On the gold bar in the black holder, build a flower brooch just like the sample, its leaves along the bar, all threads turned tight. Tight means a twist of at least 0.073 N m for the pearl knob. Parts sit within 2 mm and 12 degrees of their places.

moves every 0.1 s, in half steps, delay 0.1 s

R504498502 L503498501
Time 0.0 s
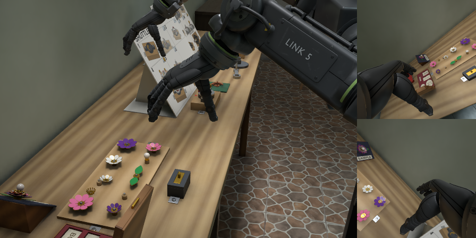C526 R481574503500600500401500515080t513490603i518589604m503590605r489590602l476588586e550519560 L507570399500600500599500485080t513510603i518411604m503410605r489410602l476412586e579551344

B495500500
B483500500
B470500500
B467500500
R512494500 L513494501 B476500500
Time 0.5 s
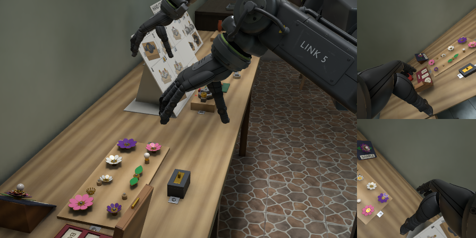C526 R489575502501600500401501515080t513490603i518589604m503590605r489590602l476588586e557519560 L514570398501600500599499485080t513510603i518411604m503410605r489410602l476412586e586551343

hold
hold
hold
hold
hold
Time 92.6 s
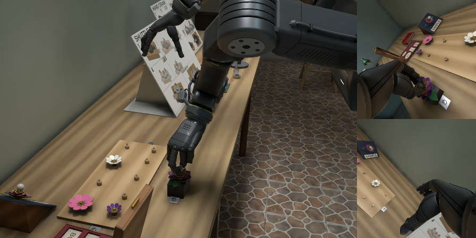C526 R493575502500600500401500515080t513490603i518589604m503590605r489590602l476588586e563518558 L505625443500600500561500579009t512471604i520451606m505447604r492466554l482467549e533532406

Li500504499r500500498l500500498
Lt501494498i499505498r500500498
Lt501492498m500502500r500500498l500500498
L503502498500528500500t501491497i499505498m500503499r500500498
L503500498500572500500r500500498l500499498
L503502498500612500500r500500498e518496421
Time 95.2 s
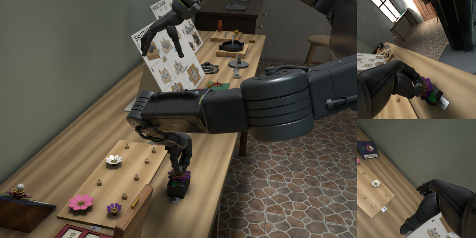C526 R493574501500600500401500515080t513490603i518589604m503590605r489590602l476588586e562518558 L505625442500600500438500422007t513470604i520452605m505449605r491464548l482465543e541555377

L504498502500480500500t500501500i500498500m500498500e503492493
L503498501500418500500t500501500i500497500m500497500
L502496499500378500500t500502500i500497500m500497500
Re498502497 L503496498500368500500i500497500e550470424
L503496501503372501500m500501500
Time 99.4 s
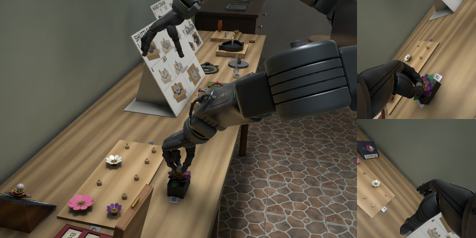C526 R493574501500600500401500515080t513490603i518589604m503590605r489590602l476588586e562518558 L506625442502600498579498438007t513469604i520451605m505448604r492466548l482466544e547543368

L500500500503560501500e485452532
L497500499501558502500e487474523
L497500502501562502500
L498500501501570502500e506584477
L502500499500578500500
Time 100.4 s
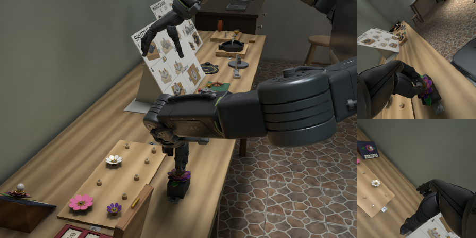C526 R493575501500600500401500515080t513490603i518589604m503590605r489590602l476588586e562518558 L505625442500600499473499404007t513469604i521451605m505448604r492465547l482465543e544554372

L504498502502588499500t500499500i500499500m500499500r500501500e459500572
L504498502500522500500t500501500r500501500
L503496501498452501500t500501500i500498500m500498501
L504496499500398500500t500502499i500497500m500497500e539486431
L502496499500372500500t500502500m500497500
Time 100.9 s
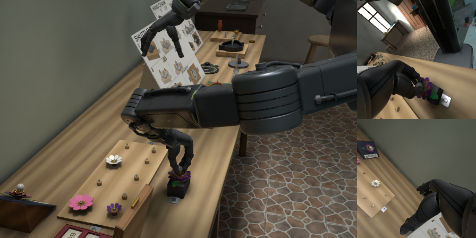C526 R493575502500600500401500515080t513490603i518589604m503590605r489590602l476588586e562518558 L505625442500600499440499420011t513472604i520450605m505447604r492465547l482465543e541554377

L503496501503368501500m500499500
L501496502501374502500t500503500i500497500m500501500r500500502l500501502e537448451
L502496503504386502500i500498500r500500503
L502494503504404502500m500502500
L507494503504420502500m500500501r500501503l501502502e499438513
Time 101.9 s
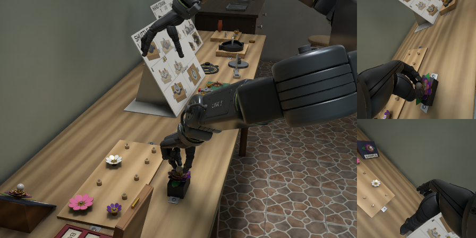C526 R493574502500600500401500515080t513490603i518589604m503590605r489590602l476588586e563518558 L506625442502600499568498427017t512476604i520446605m505446605r492466554l482468548e550546365

L494494502502360506500e455534556
L498496504501358504500e437506582
Re499502498 L502498506499360503500l500499501e419454625
L503500505498362501500e420402665
L500496500496364501500t500499500i499502500m500502500l500499501e435380682
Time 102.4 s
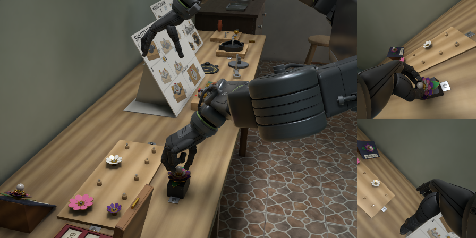C526 R493575501500600500401500515080t513490603i518589604m503590605r489590602l476588586e562519558 L505625442501600502599498516017t512476604i520446605m505446605r492466555l482468549e541552376

L499494496494388502500t500496500i499504500m500500501e461406648
L499492496494422502500i500504500m500499500e482442603
L501496497496458501500i500504500m500499500e492472560
Lt500497500i500505500e497482535
L501502497t500497500i500505500e499486524
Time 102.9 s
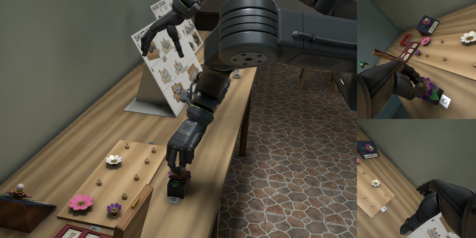C526 R493575502500600500401500515080t513490603i518589604m503590605r489590602l476588586e562518558 L505625443499600501564500577012t512473604i520450605m505445605r492466555l482467550e532534402

Lt500499500i500501500m500501500e500486519
Lt501496499i499501499m500503499r500500499l500500499
Lt501495498r500500498l500500498
hold
Lt501495499i500504499m500502500r500500497l501500498
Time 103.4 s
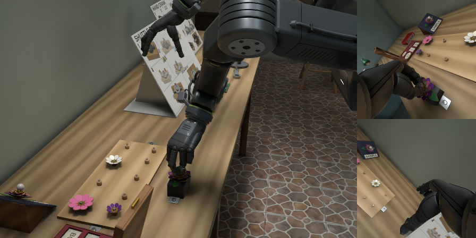C526 R493574502500600500401500515080t513490603i518589604m503590605r489590602l476588586e562518558 L505625442500600500562500579010t513472604i520451605m505448605r492466554l482467549e533532406

Ll501499498
Lm500502500r500500498
L502500499500520500500t501493498i499504499m500502499r500500498l500500498
L502502499500562500500t501492498r500500498l500500498e508484473
L503502501500604500500t500491497i499505498m500502499r500500498e516490437
L504502499500628500500r500499498l500499498e526518387
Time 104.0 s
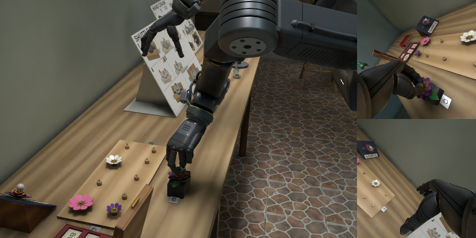C526 R493575502500600500401500515080t513490603i518589604m503590605r489590602l476588586e562518558 L505625442500600500570500571008t513471604i520452605m505450604r492467550l482466545e533531404

L504502499500638500500e540552349
L503500498500640500500t501493498m500503499e555572337
L503500498501640502500e568574348
L502500496501640502500r499499499l500499499e567560379
L502500496504628502500e553538420
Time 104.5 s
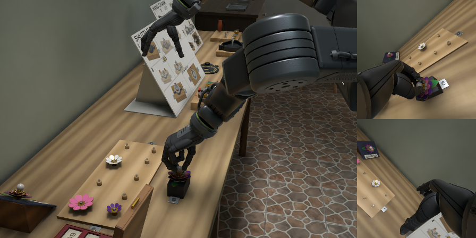C526 R493574501500600500401500515080t513490603i518589604m503590605r489590602l476588586e562518558 L505625443502600499598498482007t512470604i521452605m505449604r492466548l482465544e542539377

L501500497504602502500e530512459
L500500500504578502500
L501500502503564501500e490458521
L500500500501558502500e483454533
L497500499501560502500e492500510
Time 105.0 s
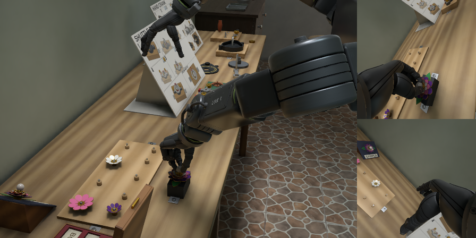C526 R493574501500600500401500515080t513490603i518589604m503590605r489590602l476588586e562518558 L506625442501600499561499421007t512470604i521452605m505449604r491465547l482464543e548540368

L497500499501566502500
L500500500500574500500e506592477
L502500499502582499500
L502500499502600499500
L503500501502618499500e464556547
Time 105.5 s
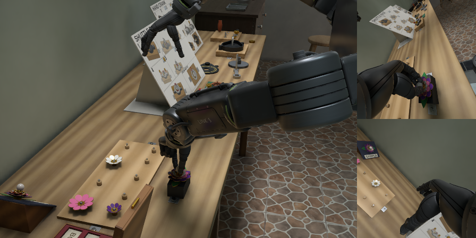C526 R493574501500600500401500515080t513490603i518589604m503590605r489590602l476588586e562518558 L505625442500600498516499401007t513470604i521452605m505450604r491465547l482464543e548548368

L503500501502632499500
L504500502503634498500t501495499i499504499m500502500r500499499e444522590
L504498502502606496500t500498500i500501500m500501500r500499500
L502498503501566497500t500501500i500499500m500499500r500501500
L503498501499494498500i500498500m500498500r500501500
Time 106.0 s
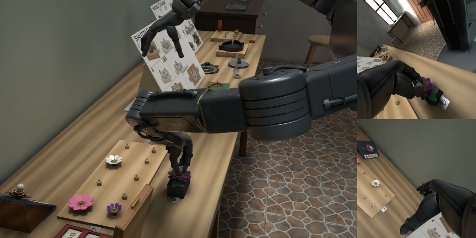C526 R493575502500600500401500515080t513490603i518589604m503590605r489590602l476588586e562518558 L505625442499600500435500424007t513471604i521452605m505450605r491464547l482464543e539555380

L503498501498428501500t499501500i500498500m500497500e524486456
L504496499500384500500t499502500i500497500m500497500
L504496499501368502500m500497500
Re496504498 L503494501503370501500i500498500m500499500r500500501e545460437
L501496502503376501500t500501500i500497500l500501501
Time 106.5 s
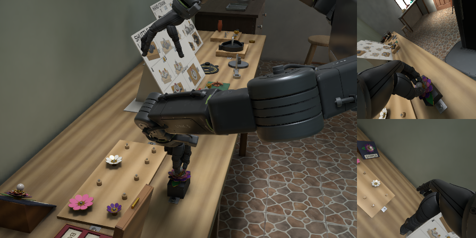C526 R493574501500600500401500515080t513490603i518589604m503590605r489590602l476588586e563518558 L505625442500600498472498404013t512473604i521448605m505446605r491465547l482464543e544552372

L502496503503392501500i500498500
L505496504504410502500t500501500r500501502
L508494504503426501500i499499500r500501505l501501504e502452506
L508494504504434499500t500502500l501501504e510512486
L505498504502426499500m500500501l500501502e518570469
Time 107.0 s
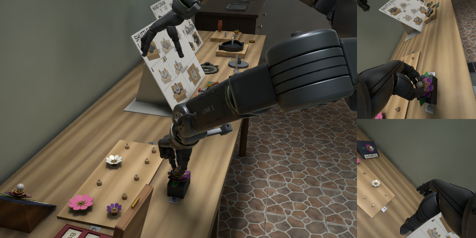C526 R493575502500600500401500515080t513490603i518589604m503590605r489590602l476588586e562518558 L505625442500600499546499411016t512474604i521446605m505446605r492466550l482466544e547539369

L500498500501402502500r500500502l500500501
L496498498499378503500r500500502l500500501
L496494501501362504500e472554533
L498494504501360504500l500500501e447526568
L499496506501360504500l500500501e429490599
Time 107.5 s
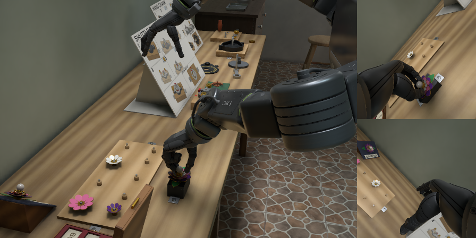C526 R493574501500600500401500515080t513490603i518589604m503590605r489590602l476588586e562519558 L506625442502600500593498464018t512476604i520445605m505446606r492467554l482466548e548552366

L502500506498360501500e419430642
L501498502497360502500r500500501l500500501e423388675
L499494498494372502500t500496500i500504500m500502500l501501502e445386675
L499492496494402502500m500501500e471416631
L501494497496436501500t500496500i500505500e487456583
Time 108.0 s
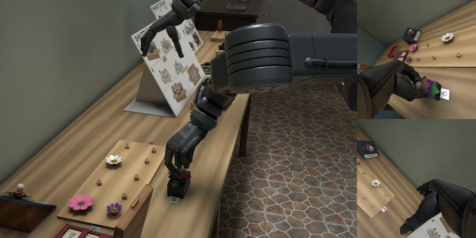C526 R493575502500600500401500515080t513490603i518589604m503590605r489590602l476588586e562518558 L505625443500600502576499565015t512475604i520447605m505446606r492466555l482467550e533537398

Lt500496500i500505500e495478547
L502500496t500496500i500505500e498484530
L501502497t500499500i500501500m500501500e499486524
L502504499t501496499i499501499m500503499r500500499l500500499e499492517
L502506499t501494498i499502499m500504499r500500497l500500498e499498513
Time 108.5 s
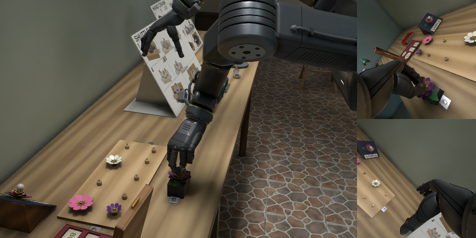C526 R493574502500600500401500515080t513490603i518589604m503590605r489590602l476588586e562518558 L505625442500600501562500579010t512472605i520451606m505447606r492466556l482468550e532533405

Lt501494498i499503499
Lt501494498i499504499m500503499l501500498
Lt500493498r500500498l501500498
Lr500500498
Lr500500498l500500498
Lr500500498l500500498
L503504498500502500500t501491497i500504498r500500498
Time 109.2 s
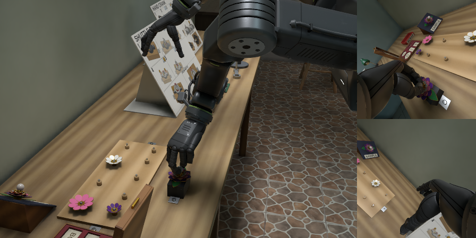C526 R493575502500600500401500515080t513490603i518589604m503590605r489590602l476588586e562518558 L505625443500600500562500579008t513471604i519451605m505449605r492467551l483467546e532532406

L502504499500532500500t501486495i499507497m500505497r500499498l500499498
L502504499500574500500t502484494i499508497m500506497r500499498
L503504498500608500500t501484494m500507497e517504420
L506504498500624500500i498508497r500499499l500499499e527534377
L504504499500628500500r500499499e540562349
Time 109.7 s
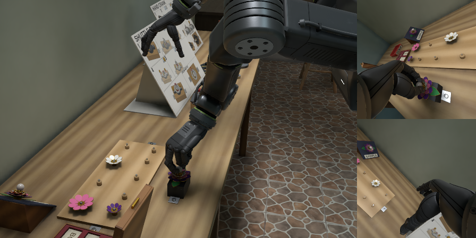C526 R494574502500600500401500515080t513490603i518589604m503590605r489590602l476588586e562518558 L505625443500600500588500547006t513470604i520452605m505450604r492466548l482466544e534531401

L503504498500628500500e555578347
L503504498501628502500e567578355
L502504496501630502500e567566384
L502504496501626502500i499509497r499499499l500499499e556550418
L505506497503624501500e534514456
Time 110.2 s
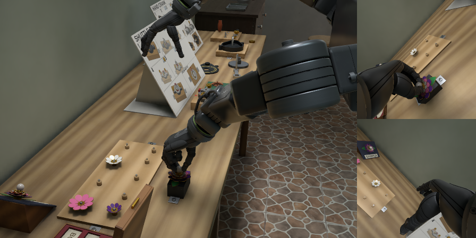C526 R493574501500600500401500515080t513490603i518589604m503590605r489590602l476588586e562518558 L505626442501600499591498458006t513469604i519451605m505449604r492465548l482466543e545543372

L503504498503612501500e507478496
L499504498504594502500e496478508
L496504501502580503500e495518503
L497504499501578502500e502562492
L502504499502594499500
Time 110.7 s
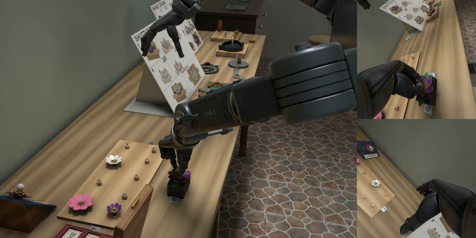C526 R493574502500600500401500515080t513490603i518589604m503590605r489590602l476588586e562518558 L505625442500600499539499408006t514470604i520452605m505450604r491464547l482465543e548543367

L503504498502612499500
L503504501503624498500
L503504501503628498500t498485494m499505498e452540570
L503504501503630498500e446522586
L503504501502620499500e444504594
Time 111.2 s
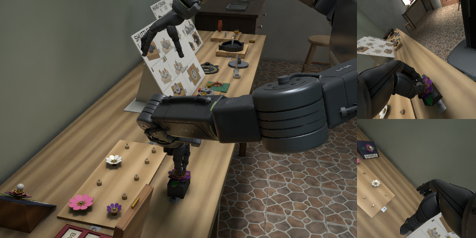C526 R493574502500600500401500515080t513490603i518589604m503590605r489590602l476588586e562519558 L505625442500600499460499408005t516469604i520451605m505451604r491464547l482465543e544556372

L503502501502584499500t495486494m501504499
hold
L504502499500516500500
Lt493486495i498510496
hold
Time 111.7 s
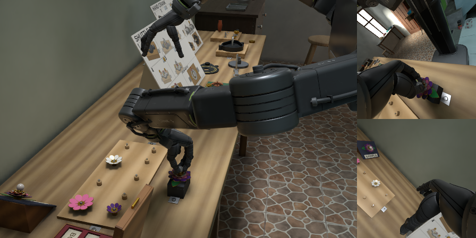C526 R493575502500600500401500515080t513490603i518589604m503590605r489590602l476588586e562518558 L505625442500600501424500436005t517468603i520451605m505451604r491464547l482465543e537556383

Lt492486495
Lt494487495m500503499
Lt496494498i499504499m500501500
L503502501t500500499i500500501m500501500
L503500501500472500500t500501500i500499500m500499500
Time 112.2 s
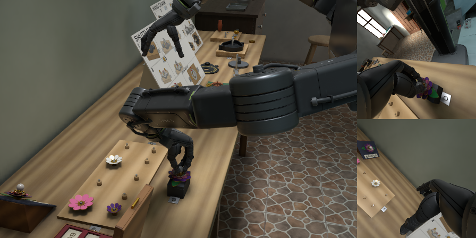C526 R493574502500600500401500515080t513490603i518589604m503590605r489590602l476588586e562518558 L505625442500600500423500436005t517469604i521451605m504451604r491464547l482465543e537556384

L503500501500428500500t500502500i500499500m500498500e524490453
L504498499500388500500t499502500i500498499m500497500
L503498498500368500500t499502500i500496500m500496500
L503496498503366501500t499502500m500496500e548466428
L503494501503374501500i500498500
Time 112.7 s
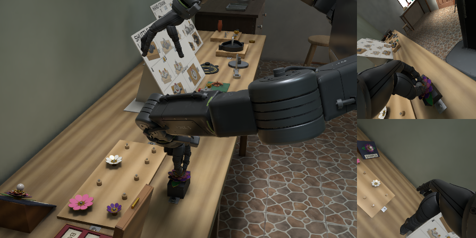C526 R493574501500600500401500515080t513490603i518589604m503590605r489590602l476588586e562518558 L505626442500600498475498403012t517472604i521447605m504448604r491464547l482465543e543554373

L504494502504386502500
L505494504504400502500t498501500i499499499m501500500r500502502l500501501e510438493
L508494504506414501500t497502501i499499500m501500501r500502505l501502504e508468495
L507494507504422499500t498502500e516518480
L505496504502416499500t498501500r500500504l500501503e517560475
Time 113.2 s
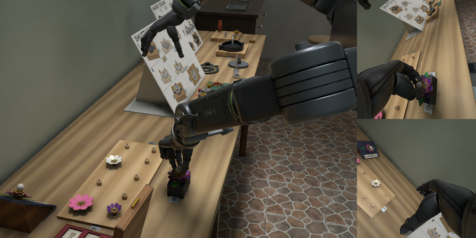C526 R493575502500600500401500515080t513490603i518589604m503590605r489590602l476588586e562518558 L505625442500600499549499413016t515475604i520445605m505446605r491466550l482466545e548543367

L500498500501396502500t499501500l500500501
L496496498501374504500r500500502l500500501e489558512
L496494501501362504500l501500501
L496494505501358504500e441518575
L500498507501358502500l500500501e423478608
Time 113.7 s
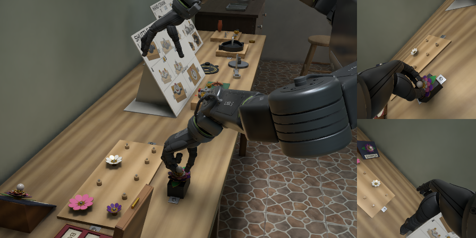C526 R493574501500600500401500515080t513490603i518589604m503590605r489590602l476588586e562518558 L506625442502600500597499476018t513476604i520445605m505446605r491466553l482467547e549554366

L502500506498358501500r500500501l500500501e412406654
L501498502496358501500r500500502l500500501e422372688
L499492496492374503500l500500501e447384671
L498490494493414504500e476426616
Ll500500501
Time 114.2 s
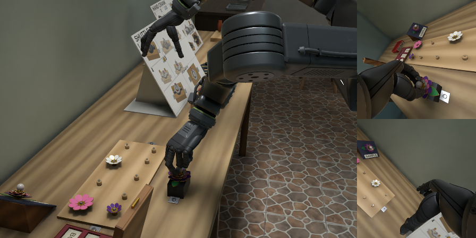C526 R493575502500600500401500515080t513490603i518589604m503590605r489590602l476588586e562518558 L505625443500600501574499567018t513476604i520445605m505446605r491466555l482467549e534539395

Lt499500500
Lt499496500i500505500m500504500
Lt499495500m500505500
L503500501499500498500i500505500m500505500
Lt500495500i500506500m500505500
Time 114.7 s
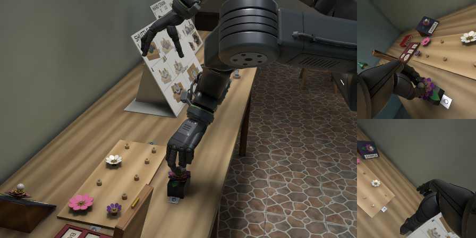C526 R493574501500600500401500515080t513490603i518589604m503590605r489590602l476588586e563518558 L505625442499600500566500575011t512473605i520449605m505449605r491466555l482467550e533535402

Lt500501500i500504500m500505500
Lt500499500i500502500m500501500
Lt501495498i499503498m500502498r500500499
Lr500500498l501500498
Lt501493498i499503499m500502499
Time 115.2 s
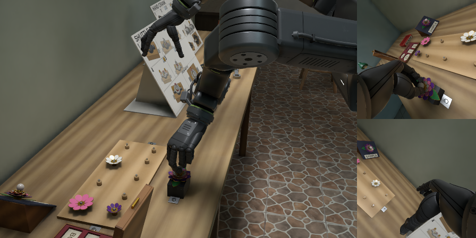C526 R493575501500600500401500515080t513490603i518589604m503590605r489590602l476588586e563518558 L505625442500600500566500575008t512472605i520451606m505452605r491466555l482467550e533535402

L502502499r500500497e499500506
L502504499i499504499l500500498e499494513
L502506499m500503499e499490520
L502508499e499492520
hold
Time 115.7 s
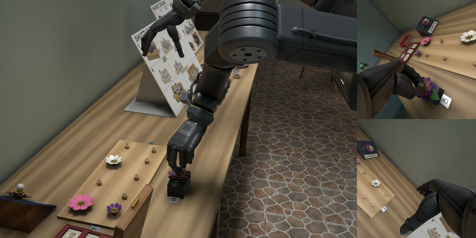C526 R494574502500600500401500515080t513490603i518589604m503590605r489590602l476588586e562518558 L505625442500600500566500575007t512471604i520451606m506452605r491466552l482467547e532534403

Lr500499499
hold
hold
L500506500500534500500t501492498i499505499
L500506500500568500500t502487496i499507498m499506498
L503506501500594500500t503481493i498510496m499508496r500499498l500499499e515498435
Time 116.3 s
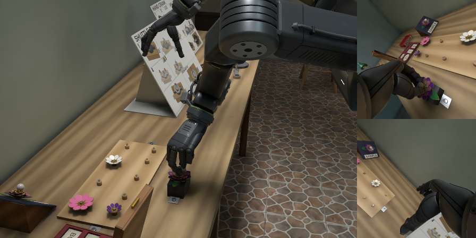C526 R494575502500600500401500515080t513490603i518589604m503590605r489590602l476588586e562518558 L505625442500600500569500572007t512471604i520451606m506452605r491466551l482467546e533532404

L503506501502602499500t502481493l501499498e522524402
L503506501502606499500i497511496e532550378
L503506501500606500500t498483494m500507497r500499498l500499498e544566366
L504504502500606500500t496484494i497514495e552568375
L504504502501606502500e555566394
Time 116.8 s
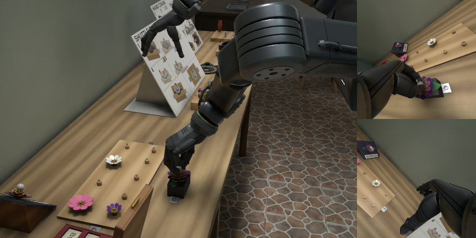C526 R493575501500600500401500515080t513490603i518589604m503590605r489590602l476588586e562518558 L505625442501600500600499510004t518469604i520449606m504454604r492465549l482466544e538537384

L504504502501606502500t492486494i498516494m500505498r500500499l500500499e554556412
L504506502501606502500e547546433
L504506502500604500500e532524457
L504504502503598501500t490485494i497514495m501503499e519514478
L502504503504572502500
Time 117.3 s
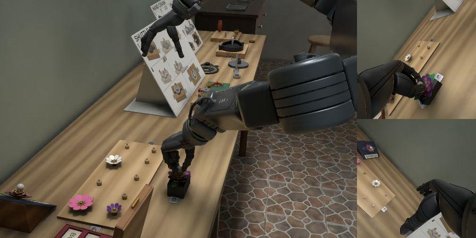C526 R493575501500600500401500515080t513490603i518589604m503590605r489590602l476588586e562518558 L505625442501600499579499438003t519468604i521450606m504456604r492464547l482465543e549546366

L502504503504542502500t489485494m501502499
hold
hold
Lt489484493i498515494m501500500
hold
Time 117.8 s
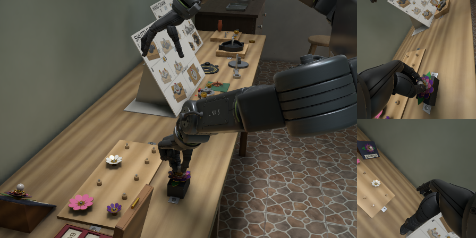C526 R493574501500600500401500515080t513490603i518589604m503590605r489590602l476588586e563518558 L505625442500600500555500417003t519469604i520449606m504457604r492464547l482465543e550546365

Lt495491497i499509497
Lt499498500i500501500m500500499
Lt499501500i499499500m500499500
Lt498501500i499498500m500498500
Lt498502500i499498500m500496501
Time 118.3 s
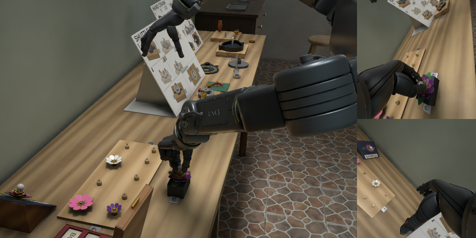C526 R493574501500600500401500515080t513490603i518589604m503590605r489590602l476588586e563518558 L505626442500600500555500417005t521471604i520448606m505458603r492464547l482465543e550546365

Lt498502500i500497500m500495501
Lt496507500i500494500m500485503r500500501l500501502
Lt494509500i500495499m500481503r500503503l500501503
Lt494507500i500497499m501481503r500502505l501502504
Lt496502500i501500499m501493501r500501503l501501504
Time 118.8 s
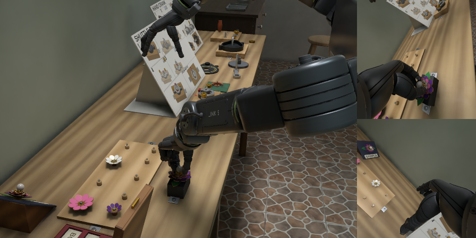C526 R493574501500600500401500515080t513490603i518589604m503590605r489590602l476588586e563518558 L505626442500600500555500416020t517477604i519442606m505447604r492465548l481466544e549546365

L503496501t498502500i501498500m501498500r500500502
L503490501t499504500i501495500m500499500r500500502l500500502e502502496
L503478501e506506494
L503464501i500497500r500500502l500500502e511506488
L506454498500494500500r500500502e515498486
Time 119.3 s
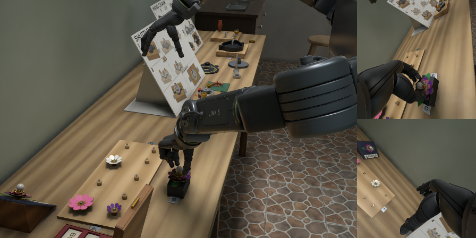C526 R493574501500600500401500515080t513490603i518589604m503590605r489590602l476588586e562518558 L505625442500600500555500416032t513483604i520438605m505438605r492466553l482467548e550547365

L507448496500484500500e516490485
L509446492500472500500
L510446486500464500500r500500501
L514450481500462500500
L516452477500462500500
